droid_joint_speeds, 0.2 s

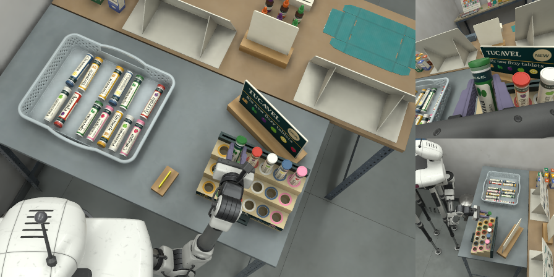R joints 102 49 -23 118 -106 92 -3, 504 -454 1154, 90 -20 -38, -26 -96 -11, 28. Torso joints 646. Base. Camera 7 -262 2494, 37 -7 -93, -1 -100 7

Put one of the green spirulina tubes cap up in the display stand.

[0.15, -0.26, -0.12, 0.20, -0.56, -0.16, -0.23, 1.00, 0.000, 0.000, 0.000, 0.00]
